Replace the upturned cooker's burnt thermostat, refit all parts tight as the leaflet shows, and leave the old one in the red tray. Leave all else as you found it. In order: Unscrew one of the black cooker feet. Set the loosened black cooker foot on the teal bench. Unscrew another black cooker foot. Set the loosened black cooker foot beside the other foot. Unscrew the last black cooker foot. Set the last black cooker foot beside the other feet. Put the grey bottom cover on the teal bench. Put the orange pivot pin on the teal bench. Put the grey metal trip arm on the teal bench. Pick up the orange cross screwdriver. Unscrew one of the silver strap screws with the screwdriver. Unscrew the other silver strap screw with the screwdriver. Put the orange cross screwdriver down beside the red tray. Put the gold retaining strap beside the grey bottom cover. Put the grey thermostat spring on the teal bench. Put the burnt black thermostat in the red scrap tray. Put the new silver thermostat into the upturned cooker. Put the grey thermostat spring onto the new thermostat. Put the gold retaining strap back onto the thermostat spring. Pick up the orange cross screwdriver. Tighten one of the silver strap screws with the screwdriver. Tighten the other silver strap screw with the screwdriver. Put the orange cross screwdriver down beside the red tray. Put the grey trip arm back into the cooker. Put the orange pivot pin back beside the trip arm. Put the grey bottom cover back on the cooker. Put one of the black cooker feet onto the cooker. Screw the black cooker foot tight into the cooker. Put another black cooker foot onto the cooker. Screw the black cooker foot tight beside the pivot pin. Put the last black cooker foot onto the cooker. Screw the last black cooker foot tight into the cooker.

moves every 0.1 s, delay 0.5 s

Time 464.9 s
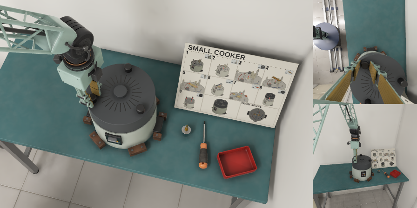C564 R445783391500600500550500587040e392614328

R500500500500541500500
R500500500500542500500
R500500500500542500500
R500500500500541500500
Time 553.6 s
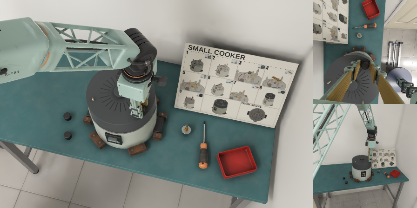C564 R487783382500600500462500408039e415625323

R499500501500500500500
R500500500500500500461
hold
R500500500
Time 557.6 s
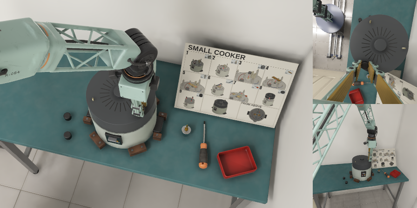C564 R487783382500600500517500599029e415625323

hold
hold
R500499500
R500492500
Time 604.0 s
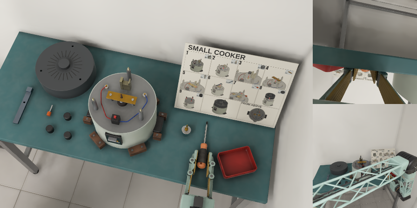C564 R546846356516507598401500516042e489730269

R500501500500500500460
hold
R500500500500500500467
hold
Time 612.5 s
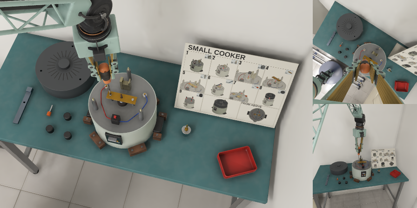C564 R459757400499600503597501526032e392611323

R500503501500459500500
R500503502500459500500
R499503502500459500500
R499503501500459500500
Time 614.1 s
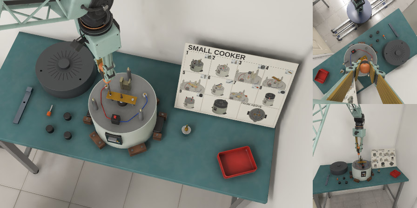C564 R459757402499600498444501583032e393613326

R501500499500539500500
R500500499500540500500
R500499498500539500500
R500500498500539500500
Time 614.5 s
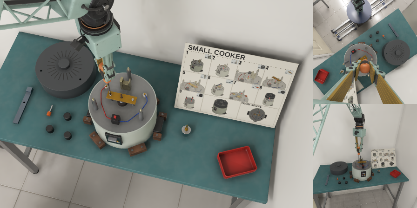C564 R459757402499600499445500584032e393613326

R500500499500540500500
R500499499500540500500
R499499499500540500500
R499499499500540500500
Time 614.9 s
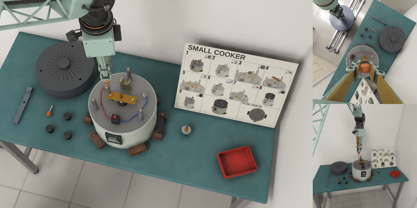C564 R459756401498600499494500600032e393613325

R499500499500540500500
R498500499500540500500
R498500499500540500500
R498500500500539500500
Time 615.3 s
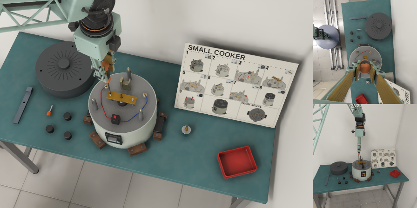C564 R459756400498600501551500586032e393612324

R499500500500539500500
R499500500500540500500
R499500500500540500500
R498500501500540500500
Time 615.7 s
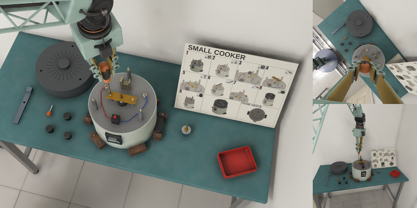C564 R459756400499600502591500542032e392611323

R498500501500540500500
R499499501500540500500
R499499501500540500500
R499500501500540500500
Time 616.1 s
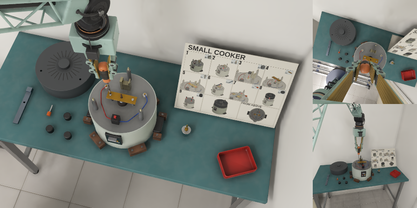C564 R458756400500600502599500484032e391610323

R499500501500540500500
R500500501500540500500
R500500501500540500500
R500500502500540500500
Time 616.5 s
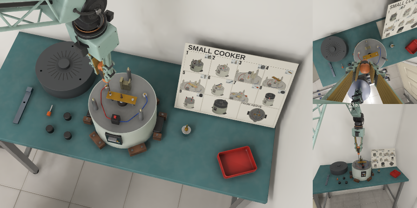C564 R458756400502600502572500431032e390610323

R500500502500540500500
R500500502500540500500
R501500502501540500500
R501499501501540500500
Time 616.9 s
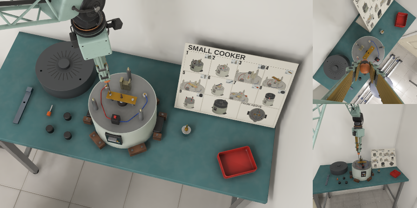C564 R457756401502600501520500402032e389610324

R501499501500540500500
R501500501500538500500
R500500501500525500500
hold
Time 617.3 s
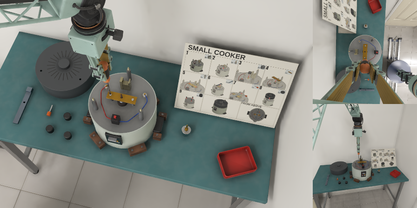C564 R457756401502600499461500408032e390611325

R500499500500501500500
R500500500500500500500
hold
R500500500
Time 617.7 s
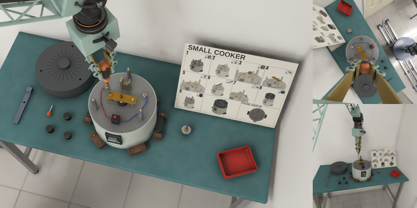C564 R458756402502600498416500445032e390612326

R501500500
R501501500
R501504500
R500506500500498500500
R499505499500485500500
R499503499500470500500
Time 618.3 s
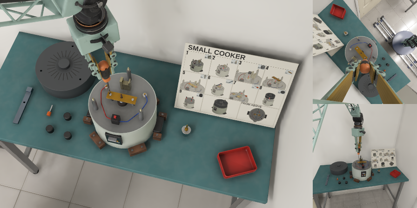C564 R458756402501600498412500452032e390612326

R499503499500461500500
R499503499500459500500
R499503499500460500500
R499503498500460499500
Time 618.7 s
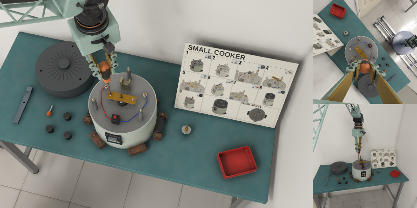C564 R458757402501600498413500451032e391612326

R500503499499459500500
R500503499500459500500
R501503499500460500500
R500503498500460499500
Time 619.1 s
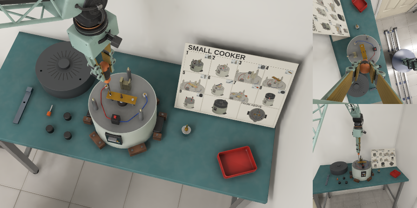C564 R458757402502600499448500415032e391612326

R500503498500459499500
R501503498500459500500
R502503499500460500500
R502503500499460500500
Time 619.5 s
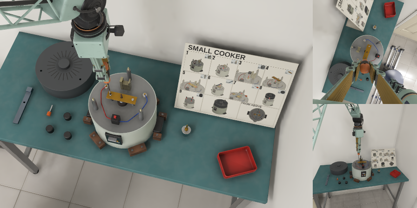C564 R457757401502600500505500400032e390611325

R501503499500459499500
R501503499500459499500
R501503499501460500500
R502503500500460500500
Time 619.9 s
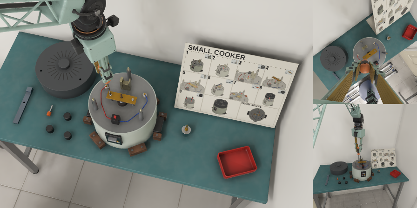C564 R457757400502600502561500421032e390610323

R502503500500459500500
R501503500500459499500
R501503500500459499500
R501503501500460499500
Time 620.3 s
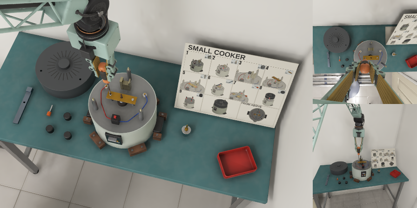C564 R458757400500600502595500469032e391611323

R501503501500460500500
R501503501500459500500
R501503501500459499500
R500503501500460499500
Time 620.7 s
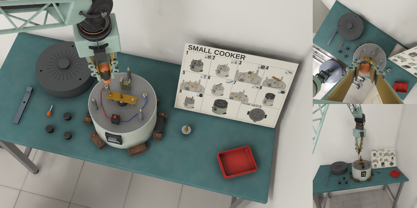C564 R459757400499600502596501528032e392611323

R500503501500460500500
R501503501500459500500
R500503501500459500500
R500503501500459500500
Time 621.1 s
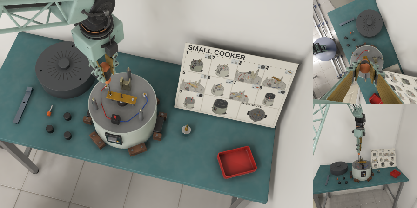C564 R459757400498600501563501578032e393612324

R499503501500459500500
R500503501500462500500
R499503501500475500500
R500503500500490500500
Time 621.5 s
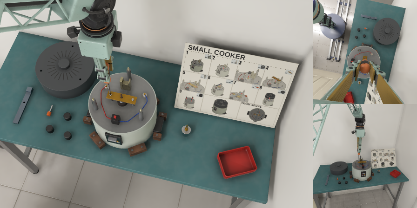C564 R459757401498600500508500600032e393613325

hold
hold
R500499500
R500495500500503500500
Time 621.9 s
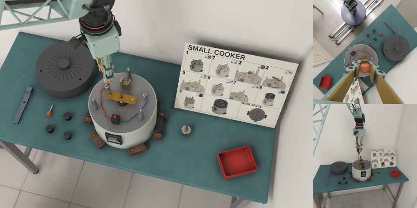C564 R459757402498600498451501587032e393613326

R500495499501517500500
R501497498501532500500
R501500498500539500500
R500500499500539501500
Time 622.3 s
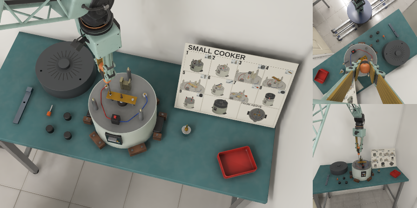C564 R459757402498600498444501583032e393613326

R500500499500539500500
R500499498500539500500
R499499499500540500500
R499499499500540500500
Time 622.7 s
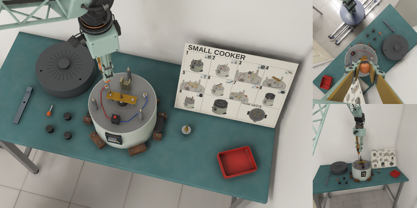C564 R459756401498600499466500594032e393612325

R499500499500540500500
R499500499500540500500
R499500499500540500500
R499500499500540500500
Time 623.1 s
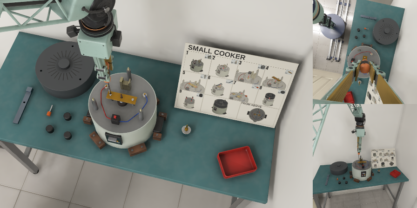C564 R459756401498600501524500597032e393612324

R499499500500540500500
R498499500500540500500
R498500500500540501500
R499500500500539500500
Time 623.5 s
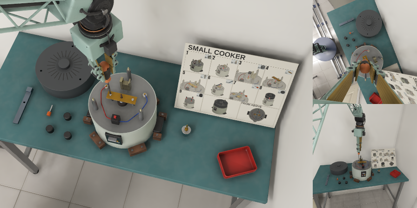C564 R459756400499600502575500567032e392611323

R499500500500540500500
R498500500500540500500
R499500500500540500500
R499500501500540500500
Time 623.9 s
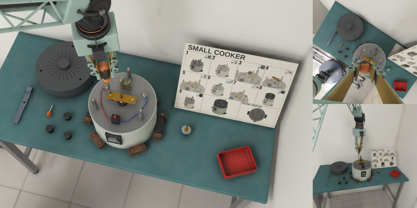C564 R458756400500600502599500512032e391610323

R499500501500540500500
R499500501500540500500
R499500501500540500500
R500499501500540500500
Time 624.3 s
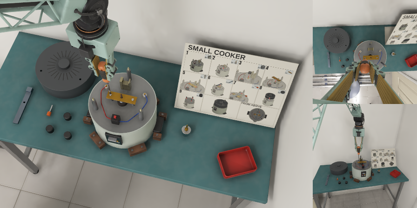C564 R458756400501600502589500454032e390610323

R500500502500540500500
R500500502500540500500
R500500502500540500500
R500499501501540500500
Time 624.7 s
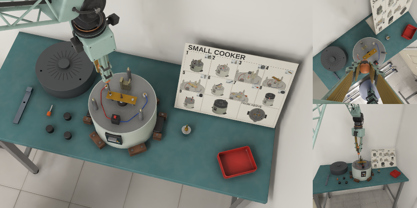C564 R457756401502600501548500412032e389610323

R500500502501540500500
R501500501500540500500
R501500501500540500500
R501500501500537500500
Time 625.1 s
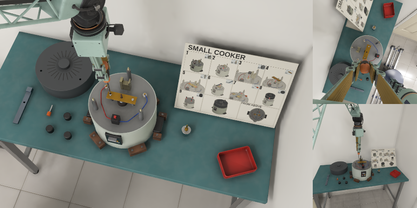C564 R457756401503600500489500401032e389610324

R500499501500523500500
R500500500500508500500
R500499500
hold
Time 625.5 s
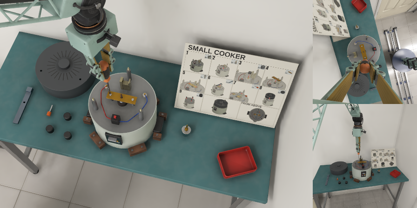C564 R458756402502600499435501424032e390611325

R500500500500501500500
R500500500
R500500500500500500500
R500500500500499500500
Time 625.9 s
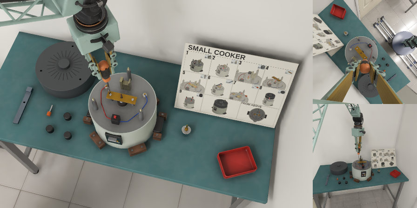C564 R458756402501600498412500452032e390612326

R500503500
R500506500
R500506500500491500500
R499503499500475500500
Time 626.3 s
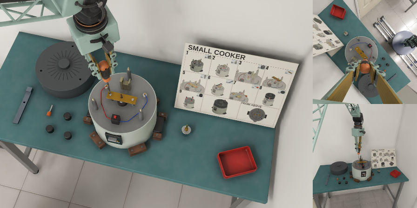C564 R458756402502600498412500453032e390612326

R498503499500464500500
R499503499500460500500
R499503499500459500500
R500503499500459500500
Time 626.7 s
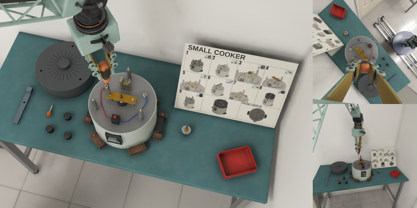C564 R458757402502600498412500452032e391612326

R500503499500459500500
R500503499500460500500
R500503499500460500500
R500503498500459500500
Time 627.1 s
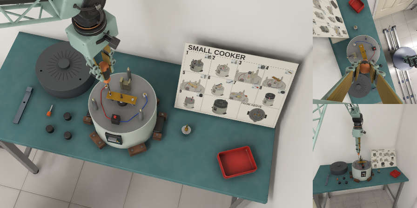C564 R457757402503600499443501418032e390611326

R500503499500459500500
R501503498500459500500
R501503499500459500500
R501503499500460500500
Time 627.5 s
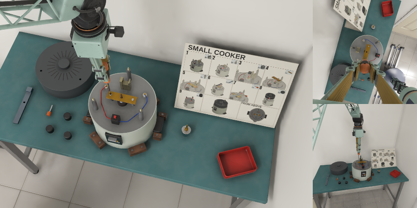C564 R457757401502600500500500400032e390611324

R501503499500460500500
R501503499500459500500
R502503499500459500500
R502503500500459500500
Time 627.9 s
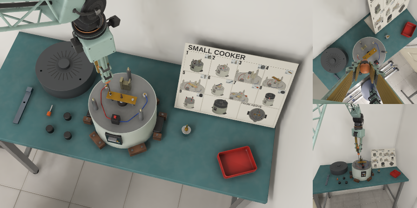C564 R457757400502600502557500418032e390610324

R501503500500459500500
R501503500500460499500
R501503500500460499500
R501503501500459500500
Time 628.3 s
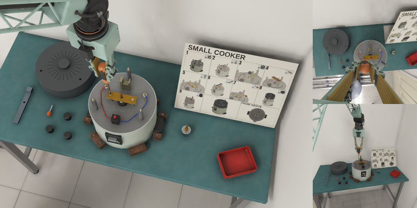C564 R458757400501600503593500464032e391610323

R502503501500459500500
R501503501500459500500
R501503501500460499500
R500503501500460499500
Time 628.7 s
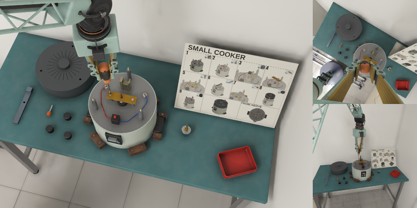C564 R459757400499600502597500523032e392611323

R500503501500459500500
R500503501500459500500
R500503501500459500500
R500503501500459500500
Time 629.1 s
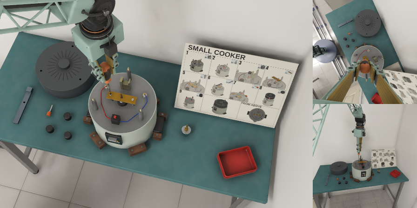C564 R459757400498600501567501574032e393612324

R500503501500460500500
R500503501500460500500
R500503501500468500500
R500503500500484500500
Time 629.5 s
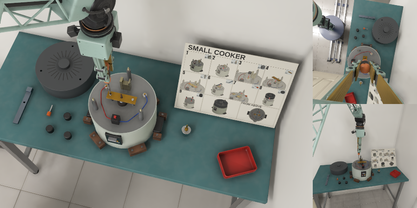C564 R459757401498600500514500599032e393613325

hold
hold
hold
R500499500
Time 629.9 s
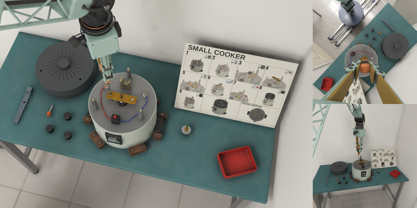C564 R459757401498600499455501589032e393613326

R500495500500503500500
R500495499500517500500
R501497499500531500500
R501500499500539500500
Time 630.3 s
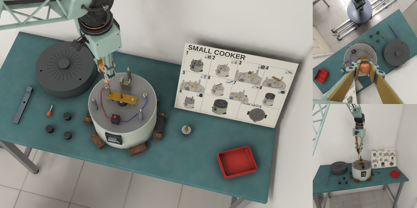C564 R459757401499600499443500582032e393613326

R500500498500540500500
R500500498500539500500
R500500498500539500500
R500499499500540500500
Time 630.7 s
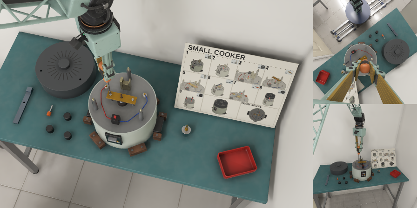C564 R459756402499600499452501588032e393613326

R500499499500540500500
R499499499500539500500
R499500499500540500500
R499500499500540500500
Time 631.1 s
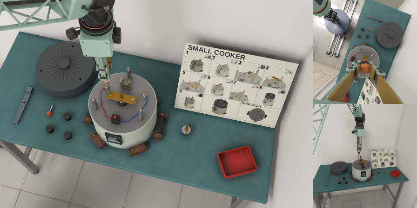C564 R459756401498600500509501600032e393612325

R499500499500540500500
R498500500500540500500
R498500500500540500500
R498500500500540500500
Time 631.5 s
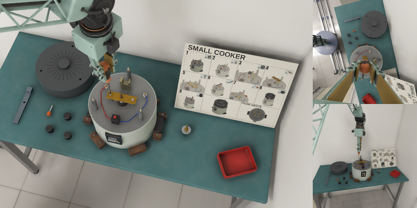C564 R459756400498600501563501578032e392612324

R499499500500540500500
R499499500500540500500
R499500500500540500500
R499500501500540500500
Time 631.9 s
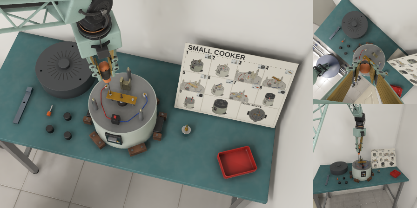C564 R459756400499600502596500528032e392611323

R499500501500540500500
R499500501500540500500
R499500501500540500500
R499500501500540500500
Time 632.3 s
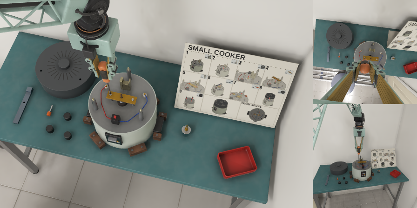C564 R458756400500600502595500469032e390610323

R499500501500539500500
R500500501500540500500
R500500502500540500500
R500500502500540500500
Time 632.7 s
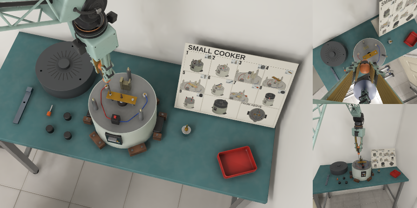C564 R458756400502600502561500421032e390610323

R500499502500540500500
R501499501500540500500
R501500501500540500500
R500500501500540500500
